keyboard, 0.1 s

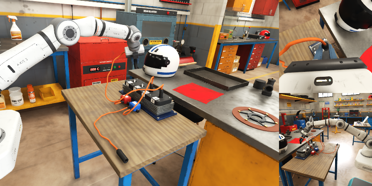R -3 302 1151, 9 82 57, 96 -21 15, 21. Base. Camera 530, 3 41 91, 100 -8 0

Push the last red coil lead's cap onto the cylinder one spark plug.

> d2 f9 s2 i1 e2 j3 x21
